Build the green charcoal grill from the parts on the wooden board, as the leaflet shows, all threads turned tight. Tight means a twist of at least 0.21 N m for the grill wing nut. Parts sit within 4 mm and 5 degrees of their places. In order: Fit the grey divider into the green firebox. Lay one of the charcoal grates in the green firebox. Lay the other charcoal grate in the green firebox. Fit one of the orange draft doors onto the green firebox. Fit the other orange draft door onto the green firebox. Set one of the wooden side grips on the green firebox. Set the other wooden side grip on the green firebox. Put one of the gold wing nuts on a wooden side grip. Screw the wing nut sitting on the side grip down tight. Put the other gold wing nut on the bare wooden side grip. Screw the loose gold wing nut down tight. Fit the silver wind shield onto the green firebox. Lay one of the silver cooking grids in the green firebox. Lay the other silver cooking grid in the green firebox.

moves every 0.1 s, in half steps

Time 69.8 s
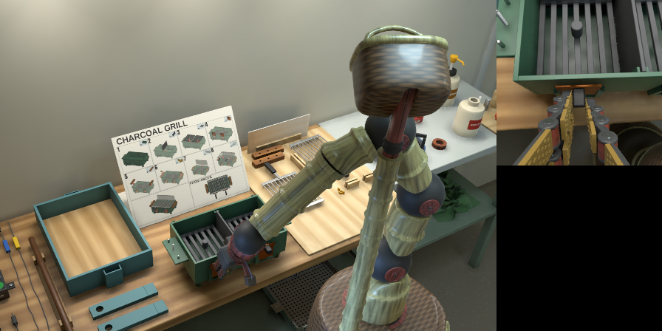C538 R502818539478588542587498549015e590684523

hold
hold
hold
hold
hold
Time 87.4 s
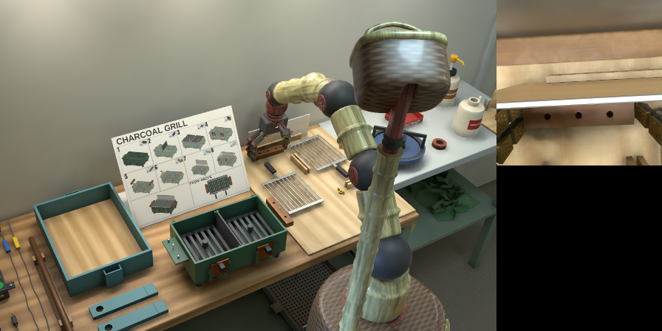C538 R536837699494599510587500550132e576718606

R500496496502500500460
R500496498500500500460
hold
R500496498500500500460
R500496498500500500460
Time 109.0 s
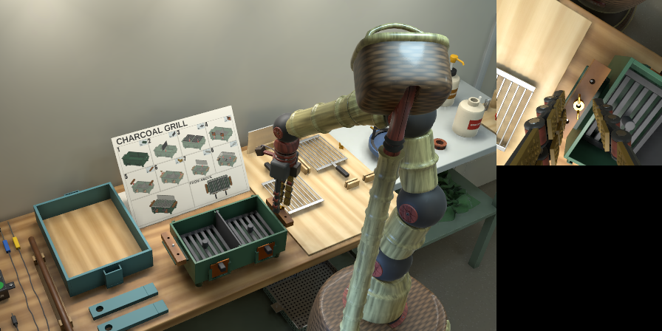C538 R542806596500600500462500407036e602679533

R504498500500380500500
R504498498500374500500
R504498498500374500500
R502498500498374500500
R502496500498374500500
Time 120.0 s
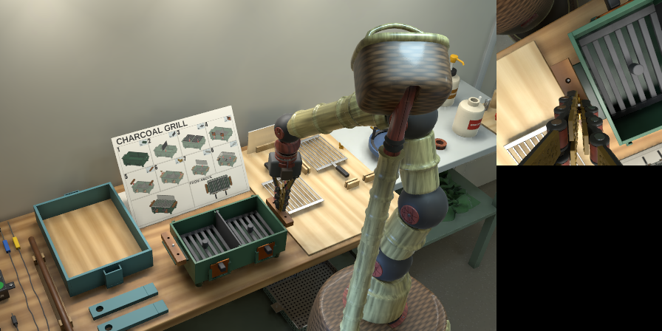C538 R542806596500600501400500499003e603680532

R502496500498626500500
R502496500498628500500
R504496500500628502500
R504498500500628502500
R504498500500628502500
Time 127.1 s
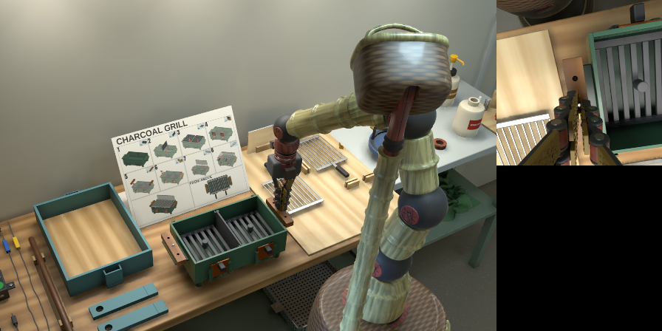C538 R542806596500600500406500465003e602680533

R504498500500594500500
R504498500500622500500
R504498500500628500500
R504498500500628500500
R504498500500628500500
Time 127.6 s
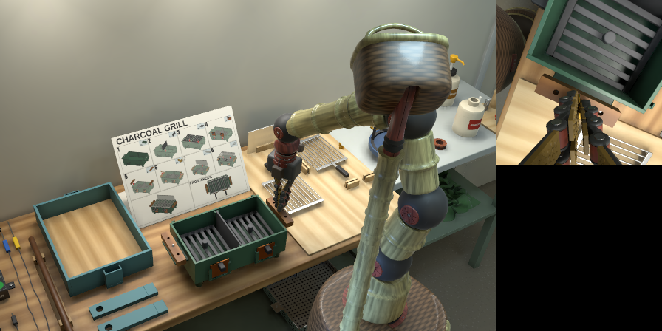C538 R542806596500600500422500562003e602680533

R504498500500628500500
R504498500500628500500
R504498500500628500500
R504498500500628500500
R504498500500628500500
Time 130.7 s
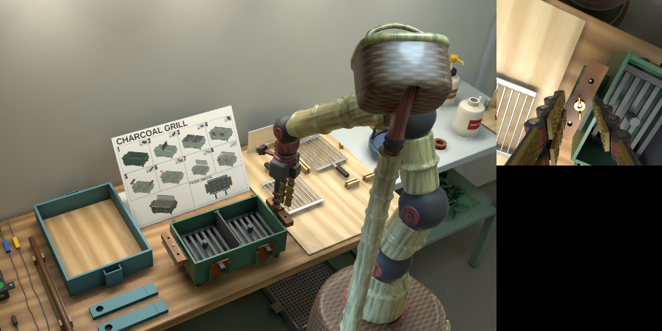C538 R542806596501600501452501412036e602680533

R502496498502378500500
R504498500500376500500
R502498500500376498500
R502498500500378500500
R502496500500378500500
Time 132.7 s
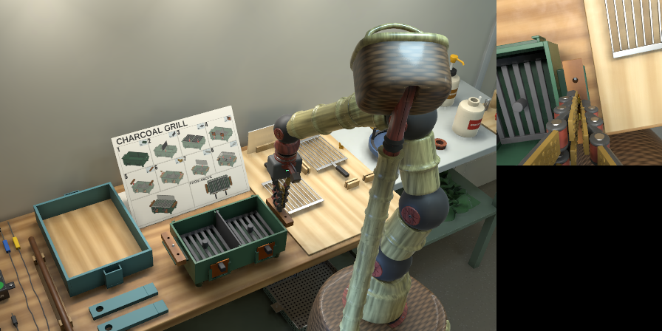C538 R542806596500600501592500538003e603680532

R504498500500542502500
R504498500500582502500
R504498500500606502500
R504498498500612500500
R504498498500612502500
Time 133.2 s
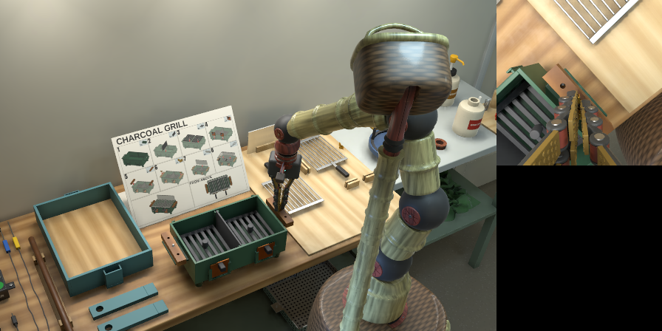C538 R542806596500600501597500474003e603680532

R504498500500612502500
R504498500498612502500
R502498500498612502500
R502498500498612502500
R502498500500604502500
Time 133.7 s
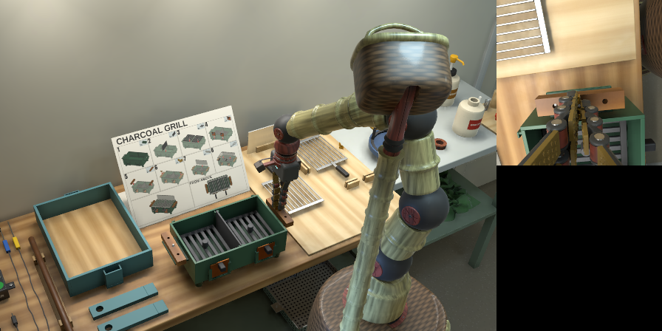C538 R542806596500600501534501406003e603680533

R502498500500570502500
hold
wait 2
R502498500500502502516
hold
hold
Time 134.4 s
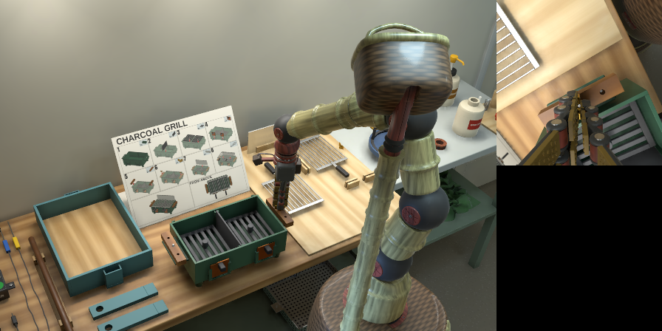C538 R542806596500600501505501400003e602680533

hold
hold
hold
R504498498
hold
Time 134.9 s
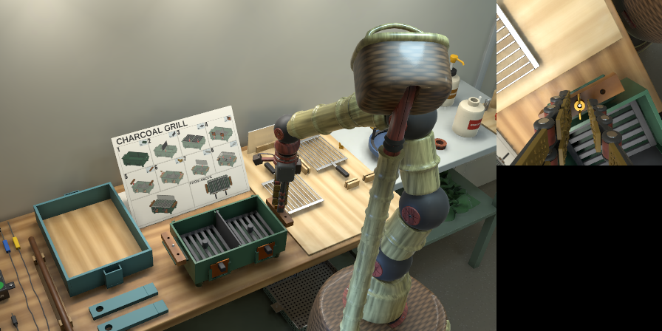C538 R542807596500600501504501400022e603680532

hold
hold
R504480500
R508466506502498500500
R522468535506484502500
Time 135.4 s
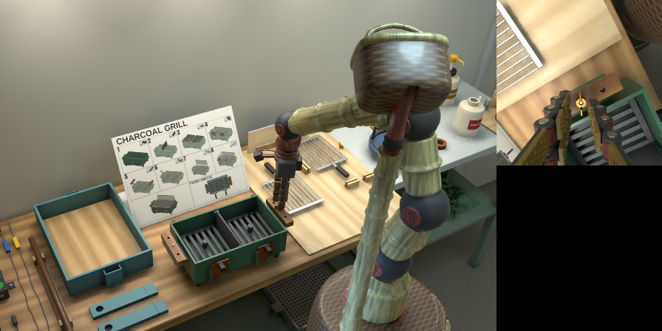C538 R542802597499600502505502400022e604680531

R538484566510468505500
R553502599522456509500
R562512616535448512500
R569516620546446509500
R569512622550446503500
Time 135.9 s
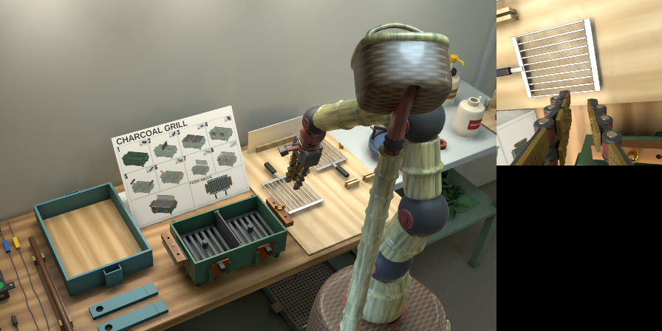C538 R556804623487596524543527414022e606680530

R567514620545448490500
R567516622537448482503
R567518624527450475503
R569518622520450471503
R569518622516450467503
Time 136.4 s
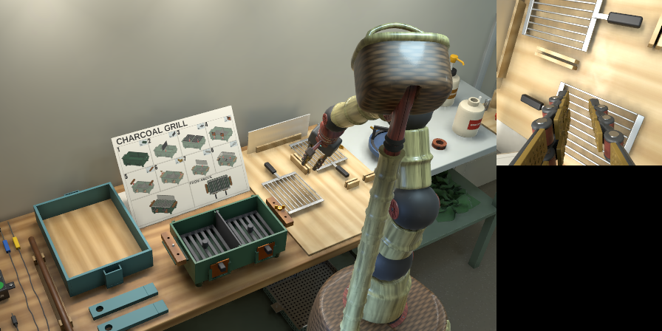C538 R572809653487591540580533450025e603683543

R569516620514450467500
R570516618508450468500
R570516618500450468500
R568518618490450469500
R564520614480450471500
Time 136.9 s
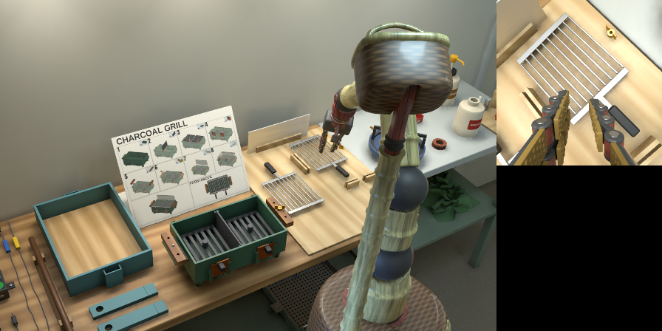C538 R588814683494594534599510490025e603690570

R560518606473452476500
R557516595469454480500
R551514587469456486500
R547516583470458490500
R540520570478464493500
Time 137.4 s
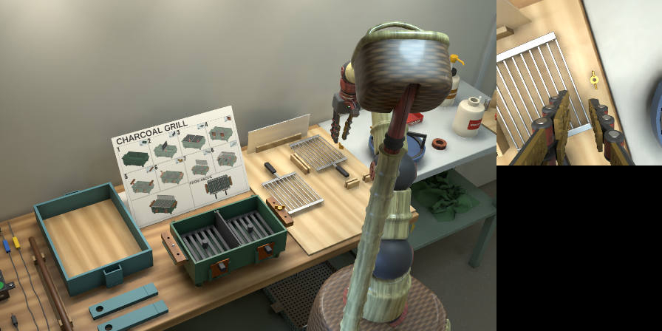C538 R602819707499600505596500528025e606709603

R531520554486472495500
R518512533492482498500
R511506517498490500500
hold
hold
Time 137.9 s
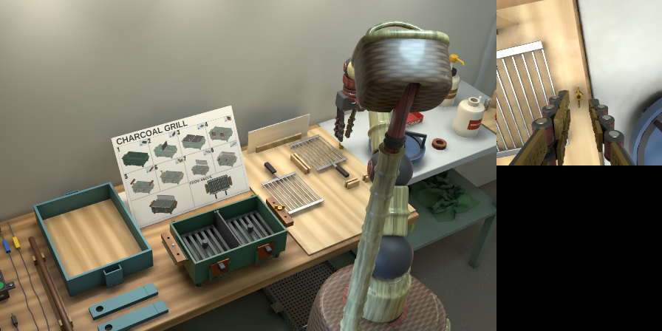C538 R606822714499600500592501540025e608720614

R498496498
hold
hold
hold
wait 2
R498494494
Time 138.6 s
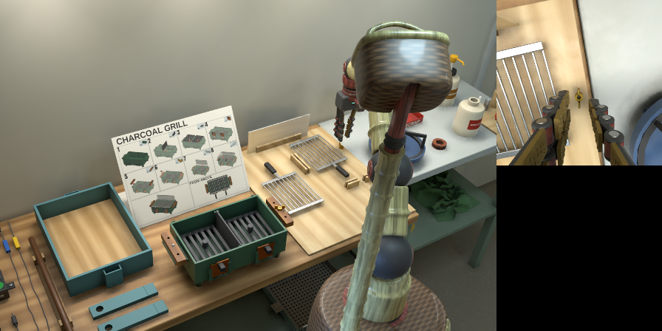C538 R606822714499600500592500539025e607720614

hold
hold
hold
R500508496500498498489
R500522496
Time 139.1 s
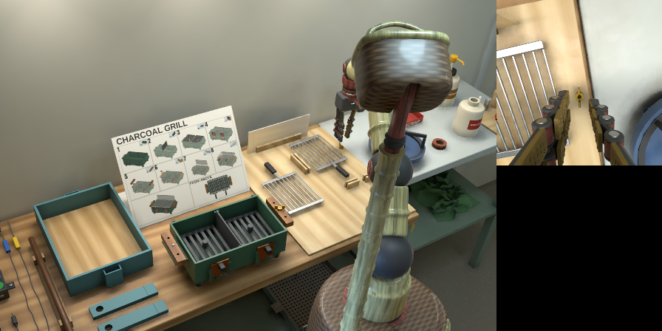C538 R606823714500600500592500540025e607720614

R500536496
R500538498
R500534496500498500500
R500526496
R500514496
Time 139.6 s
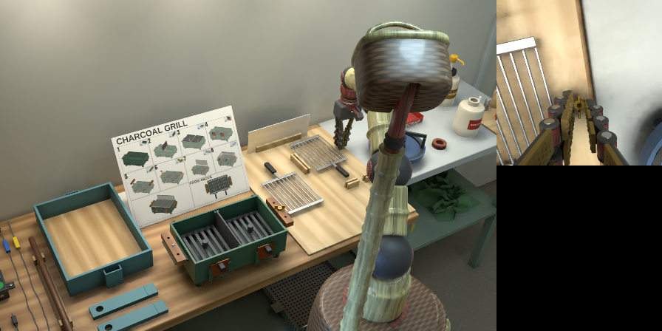C538 R606832714500600500591500541014e607723616

hold
hold
R498498498500500500486
hold
hold
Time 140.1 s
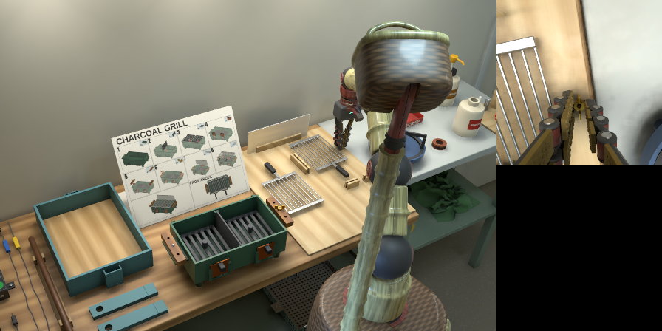C538 R606832714500600500591500541014e607724616

hold
R500498496
R500498496
hold
hold
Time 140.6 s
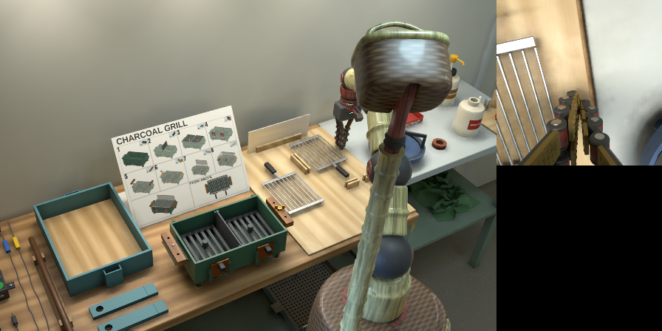C538 R605832714500600500591500541003e607724616

hold
hold
R498480496
R494462492
R475442477504492500500
R452438457510482501500
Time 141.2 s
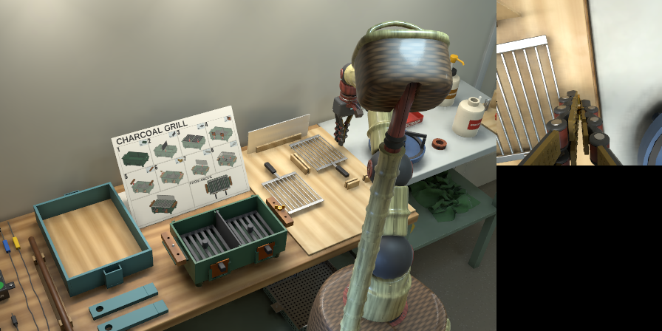C538 R603826711500600502590499544003e606720613

R433446442522474499500
R423462436532470500500
R418474429538468502500
R412476425544466502500
R406474419542464502500
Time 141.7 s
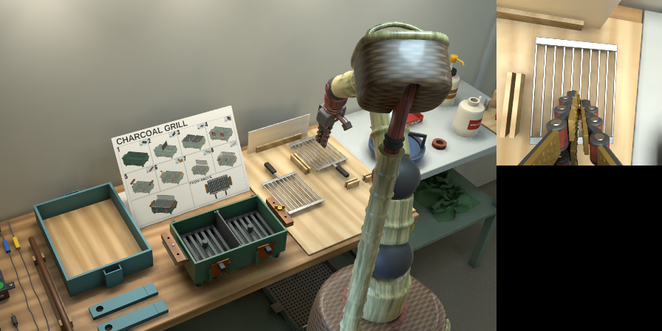C538 R582818695496595532575482564003e600699587

R401476412534464500500
R397474412522462499500
R397478412510462497500
R397476410504460494500
R399476408500460494500
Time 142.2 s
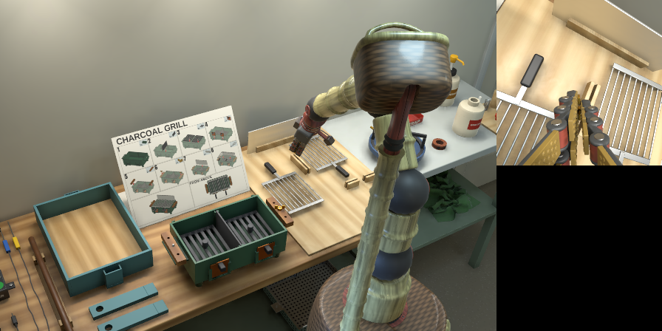C538 R557812672486589543550469581003e596690564

R399476404500460494500
R401478402498462494500
R401480400498460494500
R403480400498460494500
R406482399500460496500
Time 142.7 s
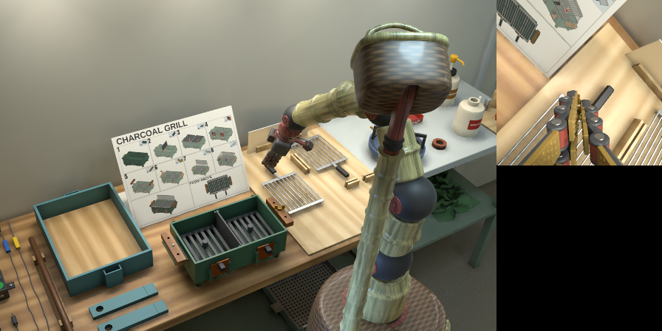C538 R532808648478590538519466592003e594686551

R408482397500460496500
R410484395500460496500
R412484393500460496500
R414484391500460498500
R418484389500458498500
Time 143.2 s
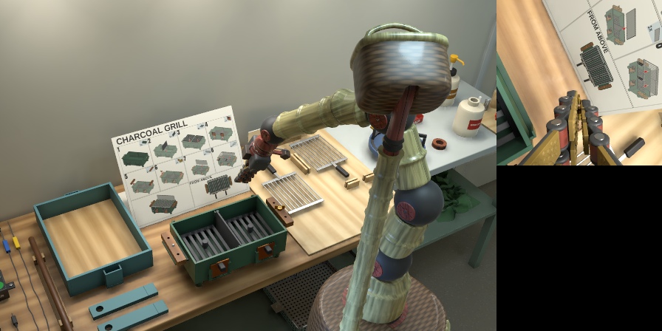C538 R510805621470590531486463592003e594684541

R420486387500458498500
R420488385500460498500
R422488385500460496500
R424490384498460492500
R424490384495460486500
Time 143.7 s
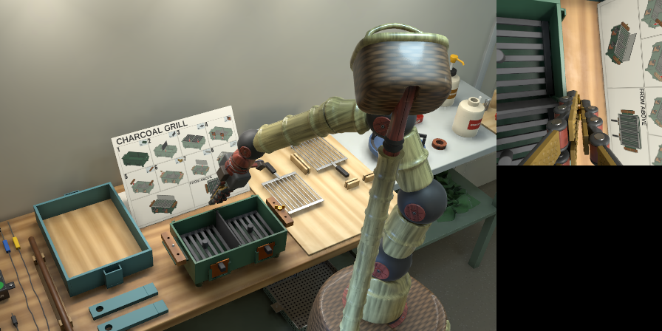C538 R491803593465591521454464581003e593683536

R424490382491460477500
R426490384490460469500
R428490384486460463500
R434494390486462463500
R439496400488466465500
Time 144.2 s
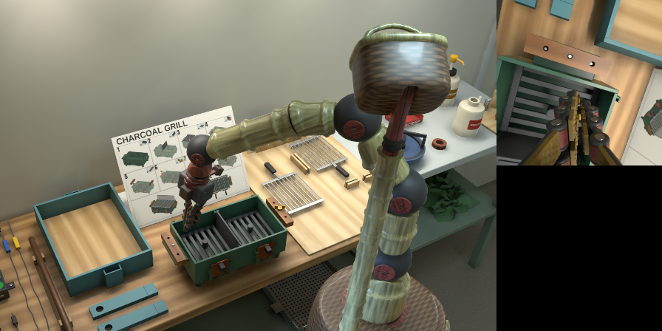C538 R473802564488599505422487562003e575686537

R451498415489470473500
R464498434493476482500
R476500457495484490500
R487500477496492496500
R495498490
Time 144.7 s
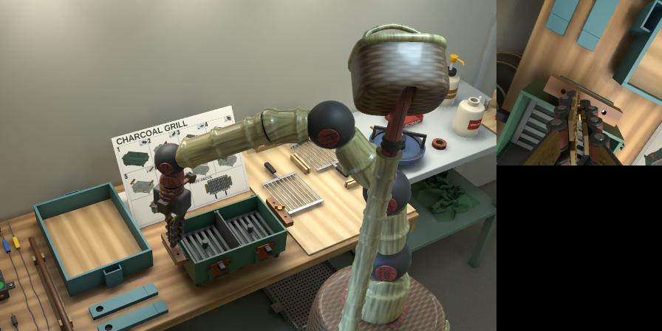C538 R466803552500600500413500550003e560690535

hold
R502498500500500500500
R502498500
hold
hold
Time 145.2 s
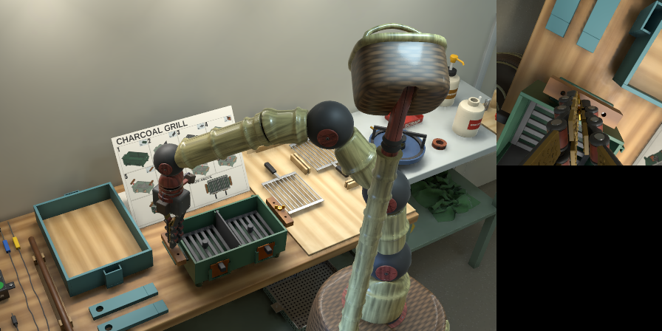C538 R465803552500600500413500550003e560691535

hold
R504496500
R506496502
hold
hold
R504496500
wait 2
R500500504
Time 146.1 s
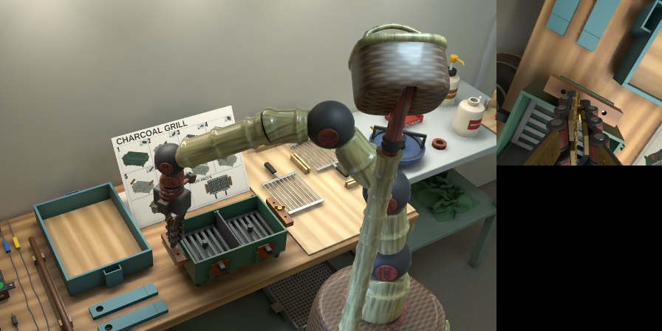C538 R466803552500600500413500550003e560691535

R497506510
R497510512
R500510506
R500504502502532500500
R502502500502578500500
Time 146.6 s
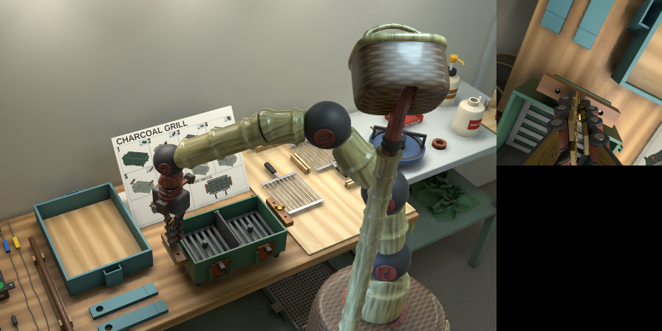C538 R465805554501600500417500555003e558692536

R502500500502610500500
R502496502500620500500
R504496500500620500500
R504496500500620500500
R504496500502620500500
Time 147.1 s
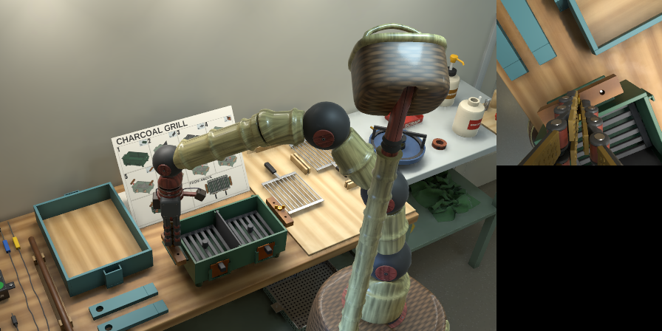C538 R465806554501600500501500600003e558692536

R506496500500620500500
R506496500500620500500
R506496500500620500500
R506498500502620500500
R506498502502620500500
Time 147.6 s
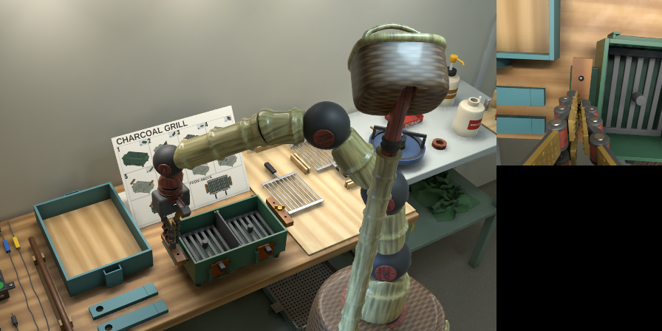C538 R465806554501600500587500550003e558692536

R506498502502620500500
R506498500502620500500
R504498500502620500500
R506498500502620500500
R506498498502620500500
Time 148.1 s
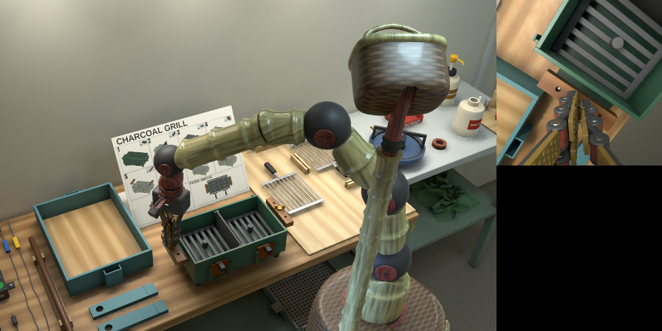C538 R465806554500600500587500451003e558692536

R506498498500620500500
R504498498500622500500
R504498498500620498500
R504498498500588500500
R504498500500542500500
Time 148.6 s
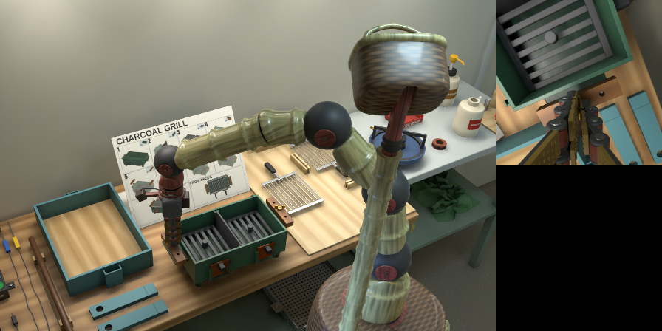C538 R465806554500600500508500400003e559692536

hold
hold
R504498500500500498530
hold
hold
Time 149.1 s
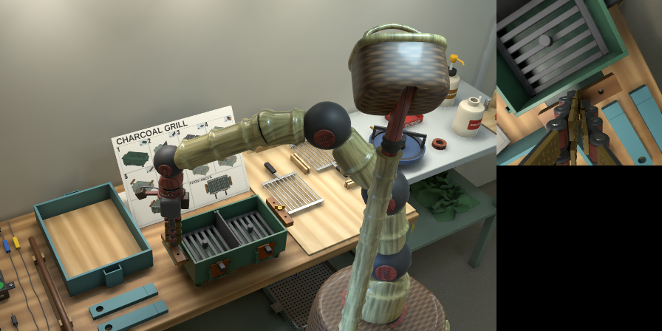C538 R465806554500600500503500400004e558692536

hold
hold
hold
hold
hold
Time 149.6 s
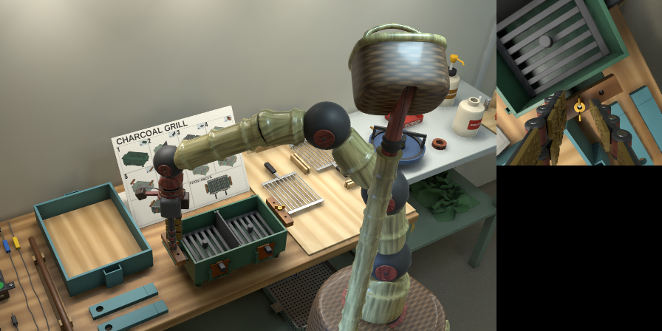C538 R465806554501600500503500400036e558692536

R502494498500498502500
R502494500500464502500
R504494500500418500500
R504494500500386500500
R502496500500376500500
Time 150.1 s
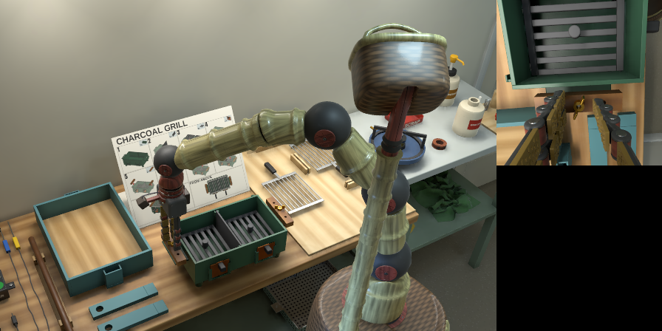C538 R465806554500600500557500418036e558692536

R502496500500374500500
R502496500500372500500
R502496500500372500500
R504496500500374500500
R504496500500374500500
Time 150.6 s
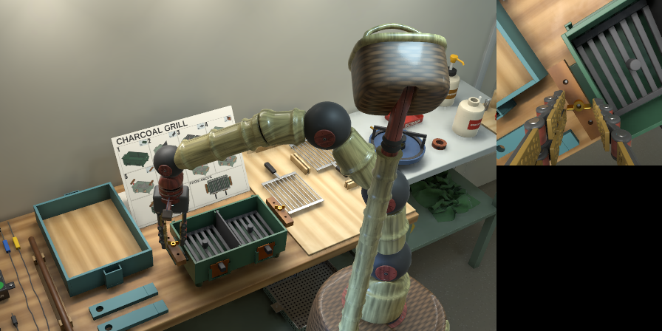C538 R465806554500600501599500513036e558692536

R504496500500374500500
R502496500500374500500
R502496500500374500500
R502496498500374498500
R504496500500374498500
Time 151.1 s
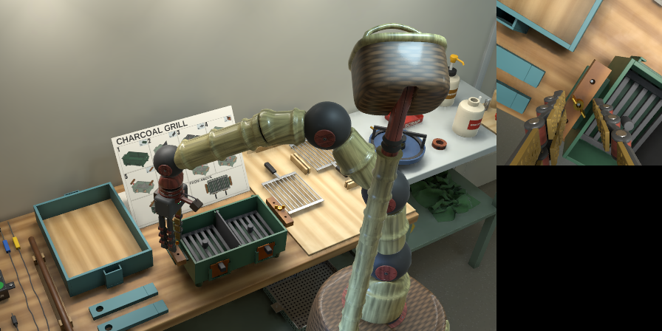C538 R465805554501600501534499594036e558692536

R504498500500374500500
R502496500498374500500
R502496498498374500500
R502496500500374500500
R504498500500374500500
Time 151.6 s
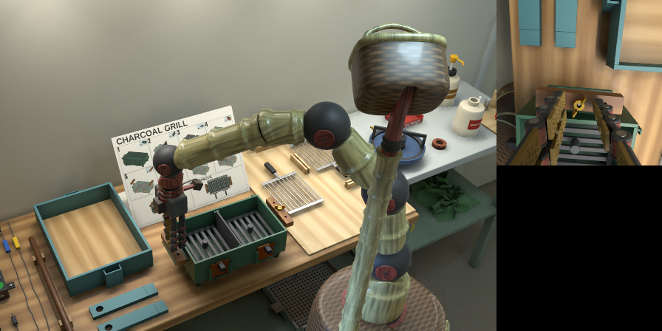C538 R465806554501600500432500573036e558692536

R504496500500374500500
R502496498500374500500
R502496500500374502500
R502496500498374500500
R504496500498374500500
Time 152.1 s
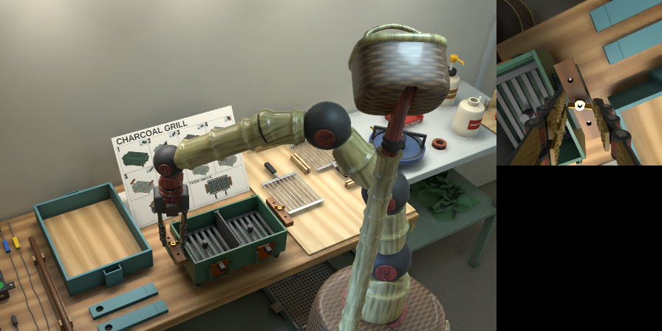C538 R465805554501600500404501473036e558692536

R502496500500374500500
R504496498500374502464
R504496498500408500500
R504496500500456500500
hold
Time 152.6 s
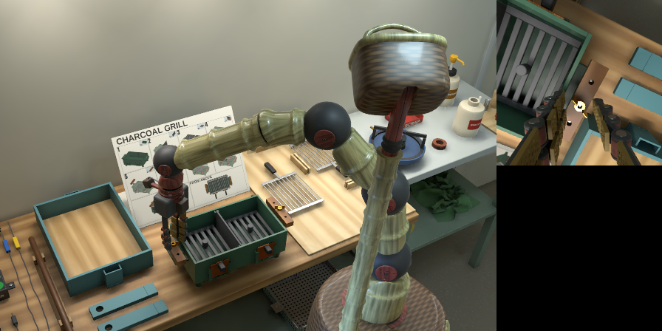C538 R465805554501600500447501415036e558692536

hold
R504496498500500500500
hold
hold
hold
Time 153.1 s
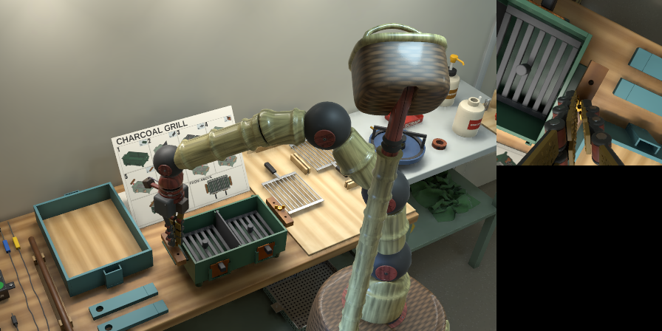C538 R465805554501600500447501415003e558692536

hold
hold
hold
R502496502
R502496502500534500500
R502498502500582500500
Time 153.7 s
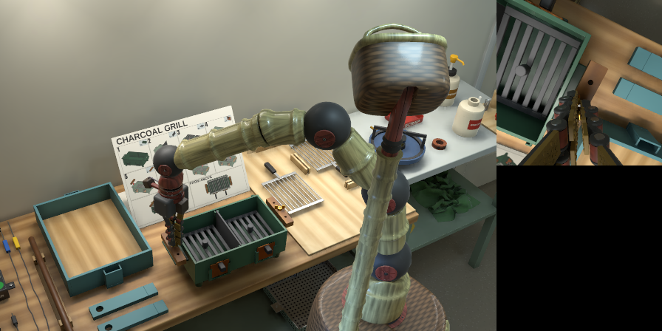C538 R465805554501600500441501419003e558692536

R502498502502616500500
R502498502502626500500
R504498502502628500500
R504498502502630500500
R504498502502628500500
